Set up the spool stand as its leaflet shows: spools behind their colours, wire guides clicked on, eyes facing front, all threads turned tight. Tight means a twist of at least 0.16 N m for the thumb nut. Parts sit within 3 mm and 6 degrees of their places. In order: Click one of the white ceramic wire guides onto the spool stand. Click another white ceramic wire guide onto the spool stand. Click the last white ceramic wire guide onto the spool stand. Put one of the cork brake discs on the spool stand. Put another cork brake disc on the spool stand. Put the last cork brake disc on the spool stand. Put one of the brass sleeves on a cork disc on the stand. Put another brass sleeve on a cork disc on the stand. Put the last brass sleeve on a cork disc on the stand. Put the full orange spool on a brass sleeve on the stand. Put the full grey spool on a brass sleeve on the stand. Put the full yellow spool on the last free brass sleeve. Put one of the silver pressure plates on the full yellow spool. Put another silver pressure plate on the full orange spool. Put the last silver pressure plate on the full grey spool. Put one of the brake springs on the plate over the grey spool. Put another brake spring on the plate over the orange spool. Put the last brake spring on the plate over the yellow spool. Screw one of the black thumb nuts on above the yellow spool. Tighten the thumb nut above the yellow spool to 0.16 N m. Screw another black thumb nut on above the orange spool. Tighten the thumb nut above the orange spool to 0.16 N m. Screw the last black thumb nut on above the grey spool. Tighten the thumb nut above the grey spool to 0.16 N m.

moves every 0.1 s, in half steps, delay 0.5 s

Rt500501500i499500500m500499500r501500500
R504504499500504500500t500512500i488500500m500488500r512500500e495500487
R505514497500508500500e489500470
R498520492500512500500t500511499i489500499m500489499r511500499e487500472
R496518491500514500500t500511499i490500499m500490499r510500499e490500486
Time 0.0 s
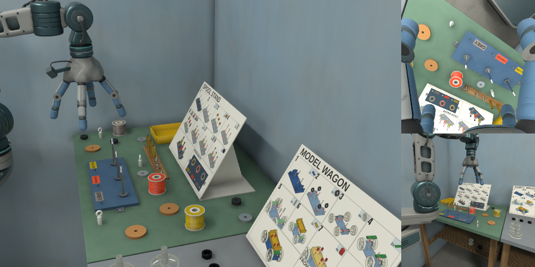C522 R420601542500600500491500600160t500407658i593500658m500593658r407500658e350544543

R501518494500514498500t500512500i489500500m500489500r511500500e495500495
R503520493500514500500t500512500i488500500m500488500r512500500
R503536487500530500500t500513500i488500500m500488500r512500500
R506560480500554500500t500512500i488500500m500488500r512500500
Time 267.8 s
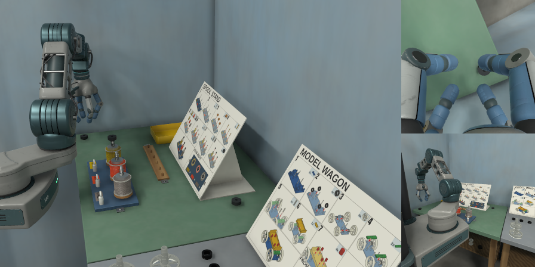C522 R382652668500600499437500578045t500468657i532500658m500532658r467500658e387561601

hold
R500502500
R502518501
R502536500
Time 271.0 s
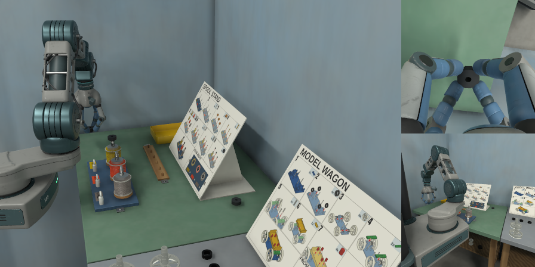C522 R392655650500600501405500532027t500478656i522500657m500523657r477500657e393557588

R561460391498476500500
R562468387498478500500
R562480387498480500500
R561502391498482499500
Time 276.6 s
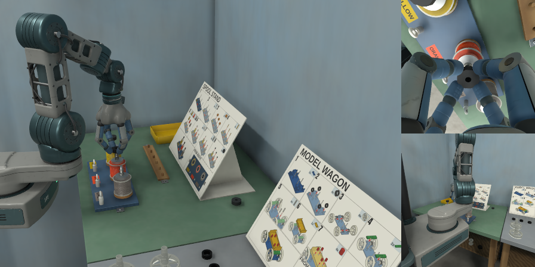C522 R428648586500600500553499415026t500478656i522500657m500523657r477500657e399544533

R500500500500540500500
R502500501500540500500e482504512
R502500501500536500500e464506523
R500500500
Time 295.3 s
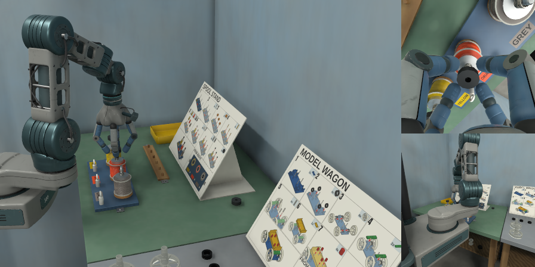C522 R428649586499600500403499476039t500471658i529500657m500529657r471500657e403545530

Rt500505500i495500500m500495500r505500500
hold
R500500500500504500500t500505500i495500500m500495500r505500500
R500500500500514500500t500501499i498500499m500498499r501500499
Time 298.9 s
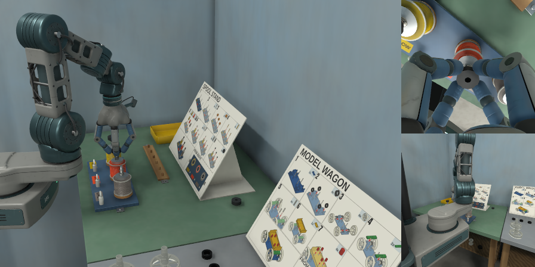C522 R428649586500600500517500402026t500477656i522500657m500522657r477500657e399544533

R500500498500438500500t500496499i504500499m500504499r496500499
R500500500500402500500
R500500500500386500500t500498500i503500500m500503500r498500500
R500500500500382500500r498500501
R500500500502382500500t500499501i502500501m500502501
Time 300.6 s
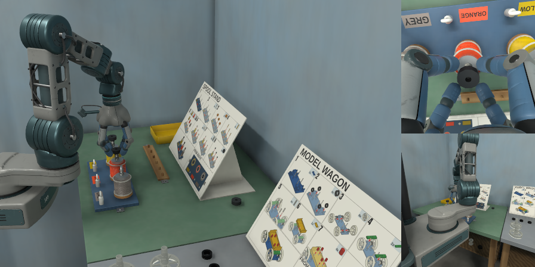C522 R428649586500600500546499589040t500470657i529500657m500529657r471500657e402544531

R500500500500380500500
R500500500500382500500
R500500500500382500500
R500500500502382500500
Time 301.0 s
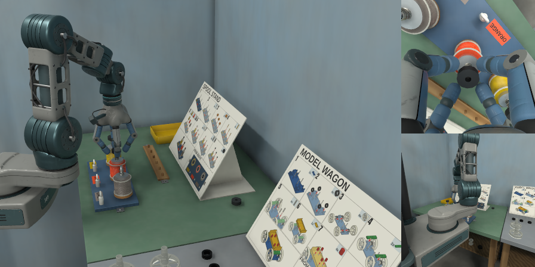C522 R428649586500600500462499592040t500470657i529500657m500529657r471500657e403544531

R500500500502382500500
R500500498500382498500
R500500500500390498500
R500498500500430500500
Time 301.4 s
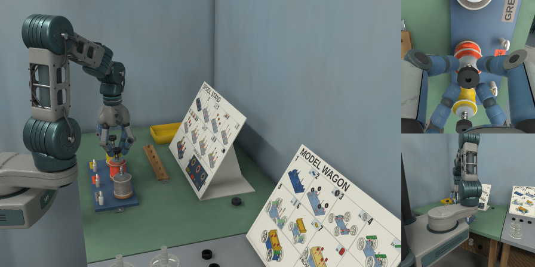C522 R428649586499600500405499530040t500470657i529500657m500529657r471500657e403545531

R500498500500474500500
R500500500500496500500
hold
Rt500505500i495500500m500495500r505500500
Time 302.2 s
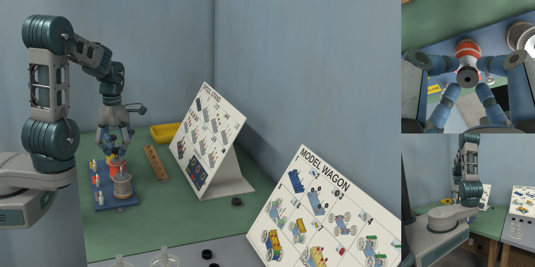C522 R428649586500600500428500430040t500470657i529500657m500529657r471500657e403545530

R500500500500550500500t500510495i484500492m500484492r516500492
R500498500500586500500t500509497i487500494m500487494r514500494
R500498500500604500500t500509497i486500493m500486493r515500493
R500498500500608500500t500510496i483500492m500483492r518500492
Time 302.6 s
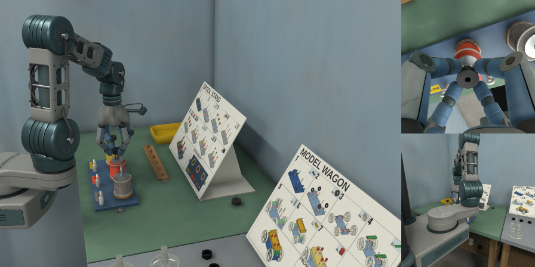C522 R428649586500600500428500431030t500476657i524500657m500524657r476500657e403545531

R500498500500610500500t500512494i481500490m500481490r520500490
R500498500500610500500t500513494i479500489m500479489r522500489
R500498500500610500500
R500498500500610500500
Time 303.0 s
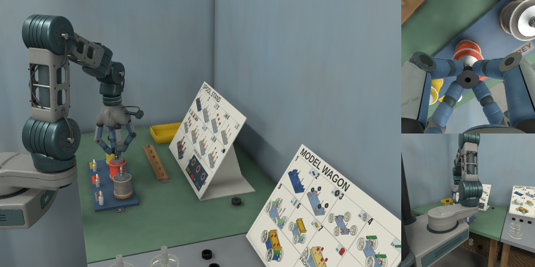C522 R428649586500600500405500468025t500478656i522500656m500522656r478500656e403545531

R500498500500608500500e503502497
R502498500500608500500
R502498500500610500500
R500498500500610500500
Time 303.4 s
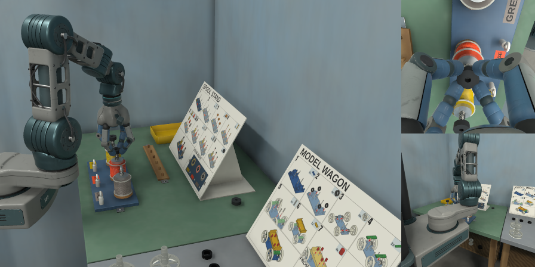C522 R428649586500600500411500546024t500478656i521500656m500521656r478500656e403545531

R500498500500610500500
R501498498500608502500
R501498498500608502500
R500498498500610500500
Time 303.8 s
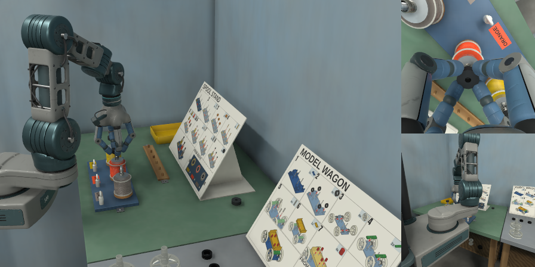C522 R428649586500600500471500596024t500478656i521500656m500521656r478500656e403545531

R500498498500610500500
R500498498500608500500
R500498498500598500500
R500498498500586500500
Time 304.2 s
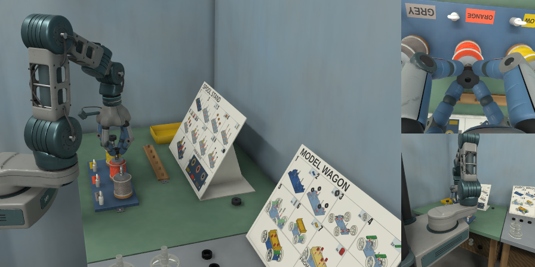C522 R428649586500600500548500588024t500478656i521500656m500521656r478500656e403544531

R500498498500572500500
R500498498500560500500
R500498498500548500500
R500498500500540500500
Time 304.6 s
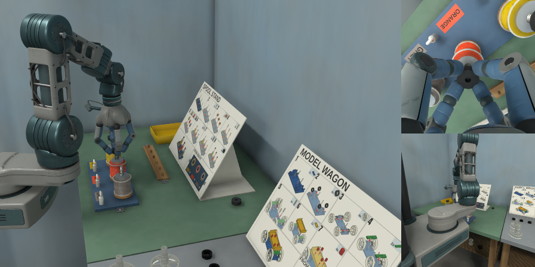C522 R428649586500600500596500527024t500478656i521500656m500521656r478500657e402544531

R500498500500536500500
R500498500500534500500
R500498498500528500500
R500498498500520500500
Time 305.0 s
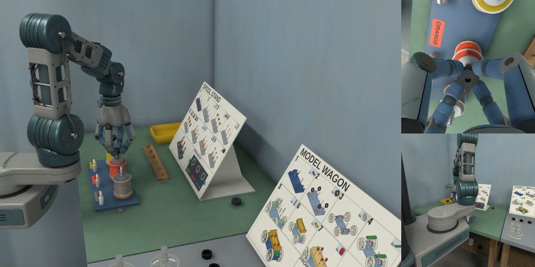C522 R428649586500600500598500478024t500478656i521500656m500521656r478500656e401544532

R500500500500494500500
R500500500500488500500
hold
hold
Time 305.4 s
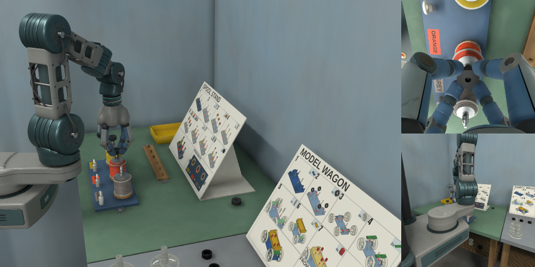C522 R428649586500600500589500455024t500478656i521500656m500521656r478500656e401544532

hold
R500500500500510500500
R500500500500520500500
R500500500500524500500
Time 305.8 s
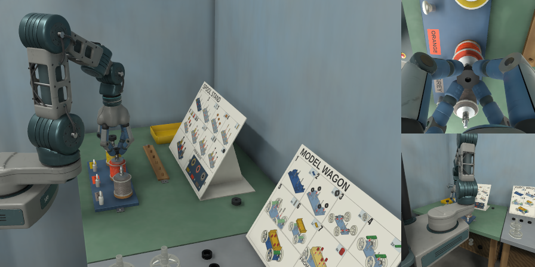C522 R428649586500600500590500457024t500478656i522500656m500521656r479500656e401544532

R500500500500524500500
R500500500500494500500
hold
hold
hold
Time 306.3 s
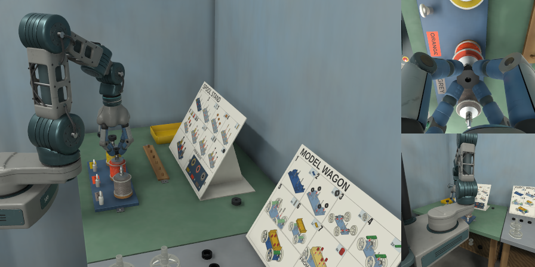C522 R428649586500600500587500450024t500478656i522500656m500522656r478500657e401544532

hold
Rt500508496i487500494m500487494r514500493
Rt500501499i498500499m500498499r502500499
Rt500498500i502500500m500502500r498500500
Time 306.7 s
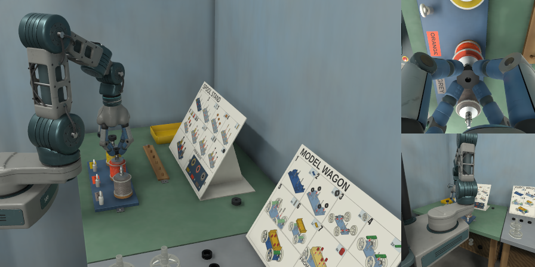C522 R428649586500600500588500452024t500478656i522500656m500522656r478500657e401544532

Rt500496500i504500500m500504500r496500500
Rt500492500i508500500m500508500r491500500
Rt500487501i513500500m500513500r486500500
Rt500490501i510500501m500510501r490500500
Rt500495501
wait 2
Ri501500500m500501500
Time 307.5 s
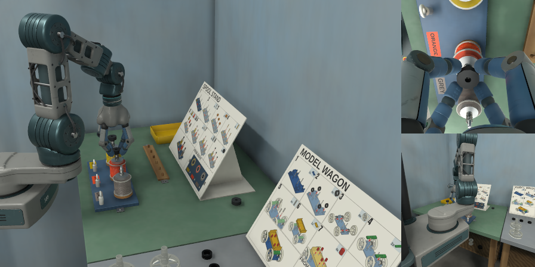C522 R428649586500600500587500451034t500473656i526500657m500526656r473500657e401544532

hold
R500490500
R500464500
R511446493500492500500
R537444483500476500500
R568456467500458500500
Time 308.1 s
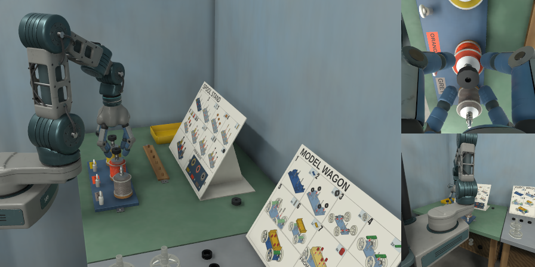C522 R428649586500600500587500451054t500464657i536500657m500536657r463500657e401544532

R594474453500440502500
R604486443502426501500
R603494439502420500500
R592500437501418498500
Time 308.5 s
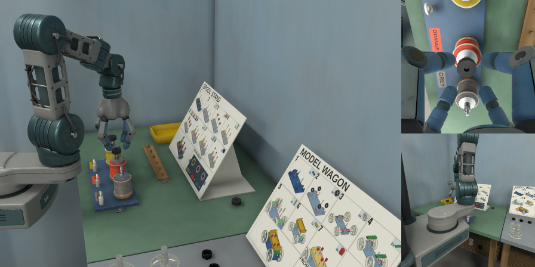C522 R429641585500600500589500455054t500464657i537500657m500537657r463500657e399544529

R584502439503418497500
R578504438503418497500
R574504437503418497500
R572504438503416497500
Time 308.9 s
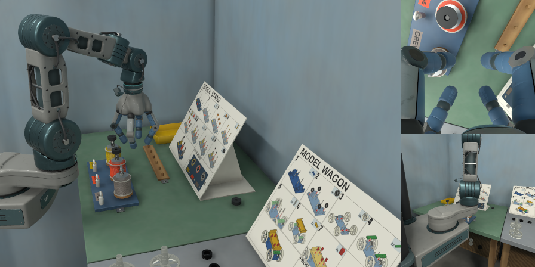C522 R449636575499600502600501500054t500464657i537500657m500537657r463500657e402544526

R571504442503416495500
R573502446503418495500
R577500451503418495500
R583500460503418495500
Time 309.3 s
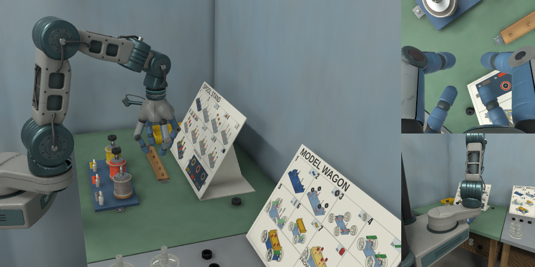C522 R467636562498600503583500556054t500464657i537500657m500537657r463500657e410546524

R587498469503418495500
R593496478503418495500
R600498487503418493500
R603510494503418493500
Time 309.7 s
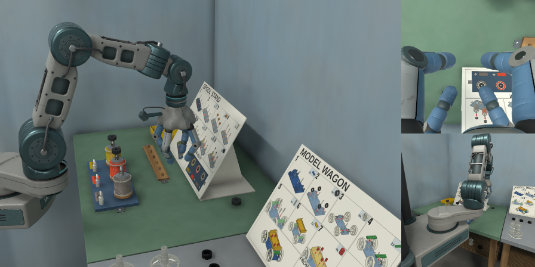C522 R482637550498600505535496593054t500464657i537500657m500537657r463500657e419549521

R606528504504418493500
R601552509505420495500e598608516
R582582509505426495500
R555596507503442495500
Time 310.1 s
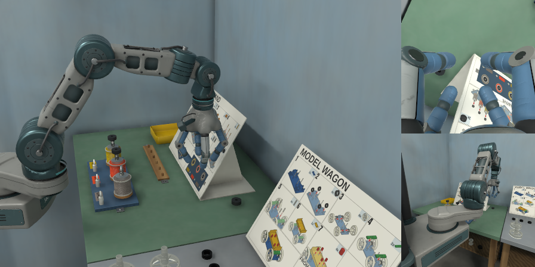C522 R501636544497600506476494597054t500464657i537500657m500537657r463500657e433556520

R530586505503464495500
R513560503501484496500
R505530503501494496500
hold
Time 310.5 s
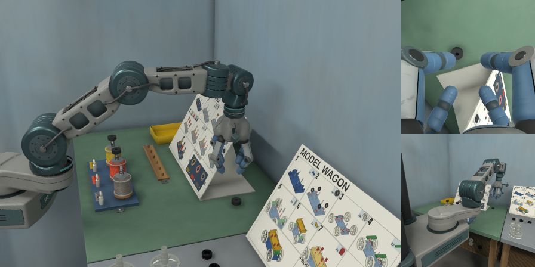C522 R522644544496600507426493566054t500464657i537500657m500537657r463500657e453574524

hold
hold
hold
R499520504
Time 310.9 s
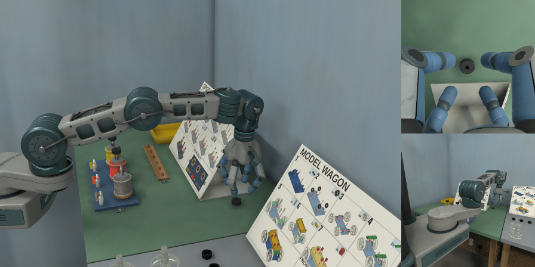C522 R528660544496600507412493547054t500464657i537500657m500537657r463500657e461591524

R497540507
R498554509
R498554509
R497548507
R500538502
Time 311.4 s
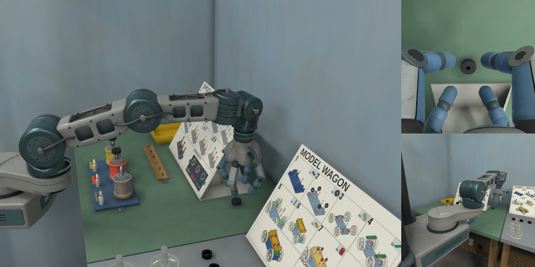C522 R528660545497600507412494546054t500464657i537500657m500537657r463500657e461593523

R500520500
hold
hold
hold
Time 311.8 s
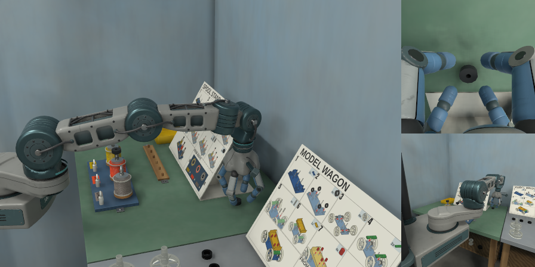C522 R527670546497600507412494547054t500464657i537500657m500537657r463500657e461600523

Rt500506500i494500500m500494500r505500500
R500500500t500512500i488500500m500488500r511500500
Rt500512500i488500500m500488500r511500500
Rt500512500i488500500m500488500r511500500
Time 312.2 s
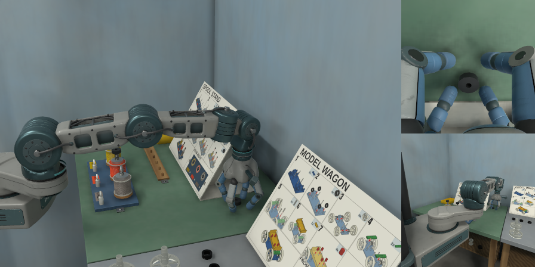C522 R527675547497600507412494546054t500464657i537500657m500537657r463500657e460603523

Rt500512500i488500500m500501500r498500500
Rt500511500i488500500
Rt500500499i498500498m500493497r506500498
Rt500500497i497500496m500484494r512500496
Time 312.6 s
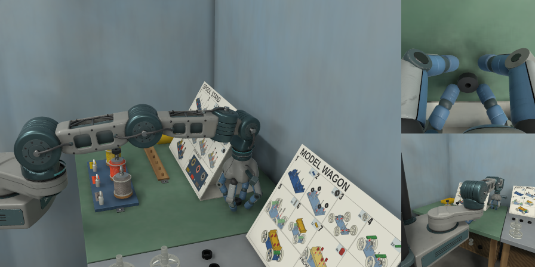C522 R527675547497600507412494547039t500472658i529500658m500530658r470500657e460603523

Rr511500497
Ri496501497m500486495
Ri497501498m500488496r510501497
Ri498501499r511501496
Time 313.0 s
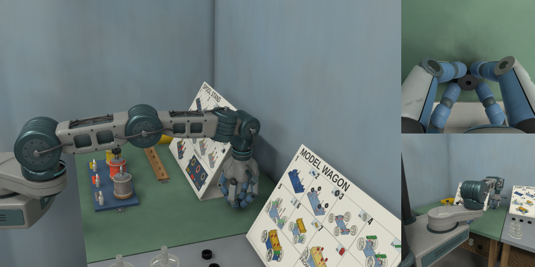C522 R527675547497600507412494547026t500485658i516500658m500529658r470500658e460603523

Ri498501499r511501496
Ri498501499m501488495r511501496
Ri498501499m501488495r511501496
Ri498502499m501488495r511501496
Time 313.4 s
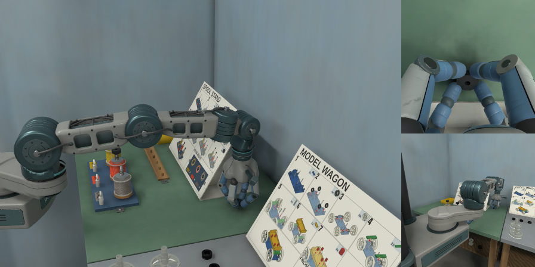C522 R527675547497600507412494547024t500483656i516500655m500526658r472500658e460603523

Ri498502499m501487495r511502495
Ri498502499m501487495r512502495
Ri497502499m502487494r512502495
Ri497502499m502486494r512502495
Ri497502499m502486494r512502495
Rt500502499i497502498m502486494r513502495
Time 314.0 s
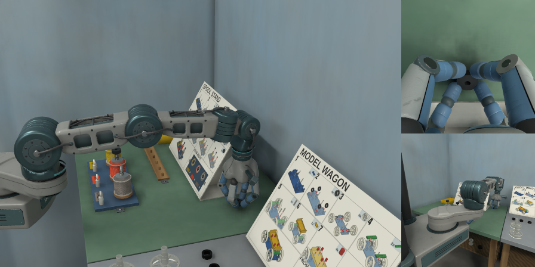C522 R527675547497600507412494547025t500483656i517500655m500526658r472500658e460603523

Ri497502498m502486494r513502495
R501500496i496502498m502485494r513502495
R503500493i496502499m502485494r513502495
Ri496502499m502485494r514502495
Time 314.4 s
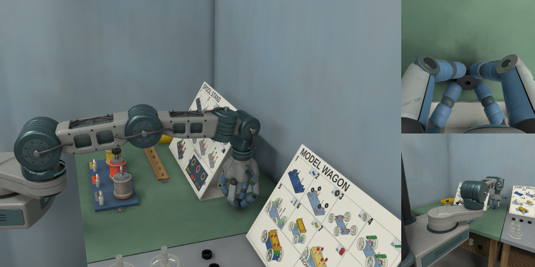C522 R527675547497600507412494547024t500483656i517500655m500526658r473500658e460603523

Ri496502498m503484493r514503494
Ri496502498m503484493r514503494
Ri495502498m503484493r514503494
Ri497502499m502488495r511502496
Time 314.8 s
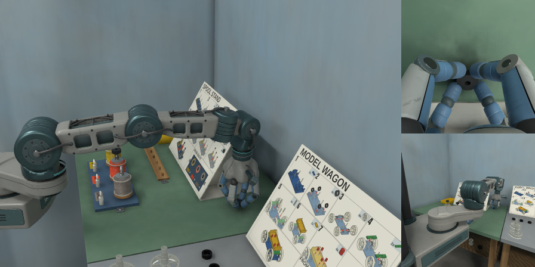C522 R527675546497600507412494547024t500483656i517500655m500526658r473500658e460603523

Rt500501500i499501500m501496499r504501499
Rt500499500i501500500m500501500r499500500
Rt500497500i503500500m500503500r497500500
R500500498498500500500t500494500i505500500m500505500r495500500
R502500500491500498500t500488501i513500501m500508499r491500499
R500500502486500495500t500489501i512500501m500505499r494500499
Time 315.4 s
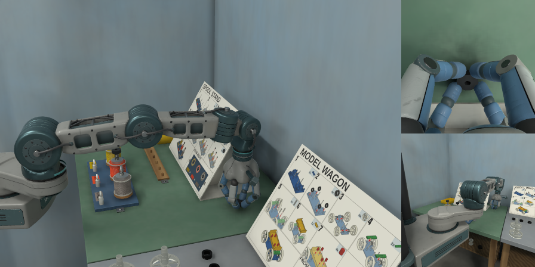C522 R527675546497600507412494547024t500483656i517500656m500526658r473500658e461603522

R497500505489500496500t500492501i509500501m500501499r500500499e483518525
Ri505500501r503500500
R500500500498500499500
hold
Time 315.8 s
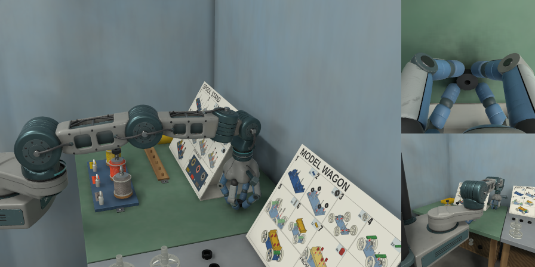C522 R527675545497600506412495547033t500478656i520500656m500531658r468500658e460603522

Rr501500500
hold
Rt500505500i495500500m500494500r505500500
R499500506t500511500i488500500m500488500r512500500
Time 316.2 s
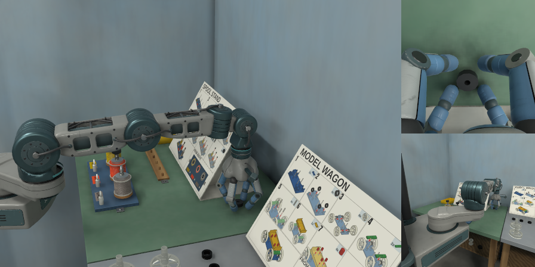C522 R527675546499600500412499547046t500468657i531500657m500533657r466500657e458607526

R499500513t500511500m500488500
R498500511t500501500i498500499m500497499r502500499
R497496503t500504498i493500497m500492497r507500497
R490476494t500508496i487500494m500487494r513500494
R480454486500498500500t500509496i485500493m500485493r515500493
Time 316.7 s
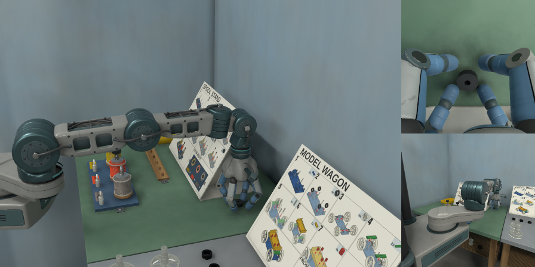C522 R527675546500600500412500547044t500469657i531500657m500532657r468500657e458607526

R447446467500496500500e451446456
R413452446500494500500t500508496m500486493e419434435
R391460437500492500500t500509496i485500493m500485493r515500493
R383466441500490502500m500484492
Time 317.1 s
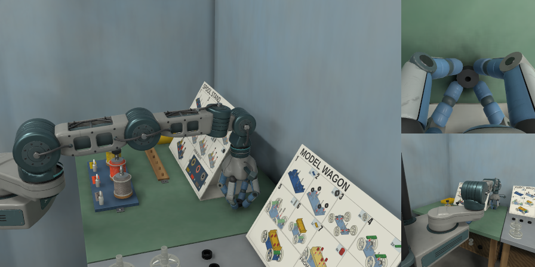C522 R527675547500600500412500547028t500477657i523500657m500524657r476500657e458607527

R378468455501488504500
R373466466500488502500e381446465
R370462490500488502500e378444481
R374458513500488502500e387442498
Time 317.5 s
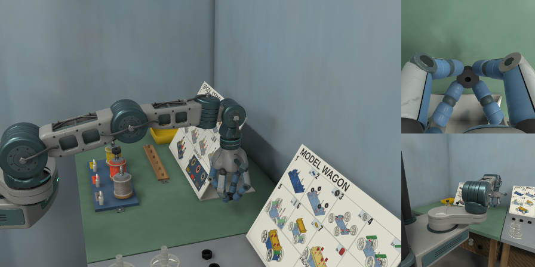C522 R517666541501600499410501545025t500478656i521500656m500522657r477500656e448597519

R380458539501488504500e399430507
R385456554501488504500e418416511
R390458565501488504500e430412508
R392460573499490502500e441420510
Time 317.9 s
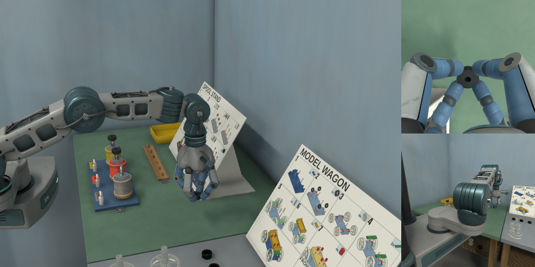C522 R491659531501600500407501538025t500478656i521500656m500522656r478500656e423585508

R395466578499492502500e454432507
R401474577500492502500e468446503
R422492562501494504500e484464502
R445508544e497482507
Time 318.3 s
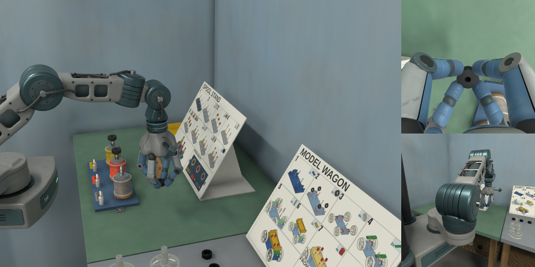C522 R466650537501600500404501530025t500478656i521500656m500522656r478500656e400570509

R473510525
R490504509
hold
hold
